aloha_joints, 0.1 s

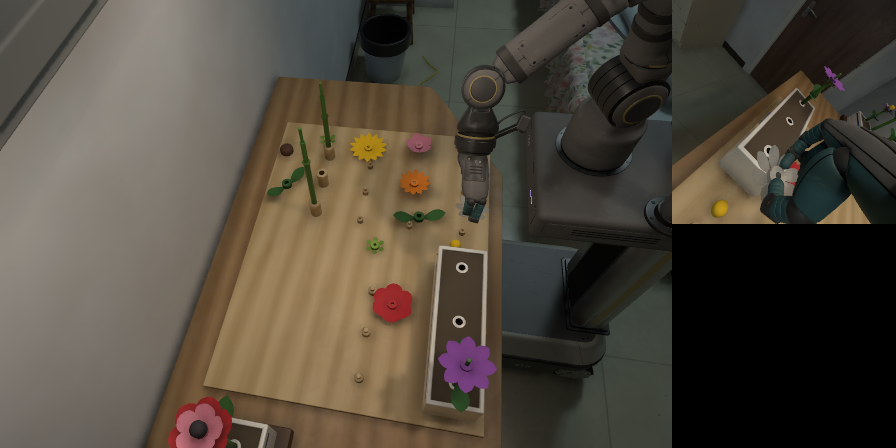R joints -21 -1 6 127 47 47 -95, 314 240 160, -1 -1 -100, -1 100 -1, 7, tips 15 25 91, 15 51 92, 6 38 53. Torso joints 573. Base. Camera 414 736 878, 16 -51 -85, -98 -18 -7
[-0.361, -0.010, 0.107, 2.214, 0.821, 0.821, -1.657, 0.09, 0.015, 0.025, 0.091, 0.015, 0.051, 0.092, 0.006, 0.038, 0.053, 0.573, 0.000, 0.000, 0.000]

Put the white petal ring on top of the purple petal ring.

[-0.449, 0.056, 0.192, 2.026, 0.732, 0.805, -1.405, 0.00, 0.015, 0.029, 0.089, 0.016, 0.046, 0.089, 0.006, 0.038, 0.052, 0.573, 0.000, 0.000, 0.000]
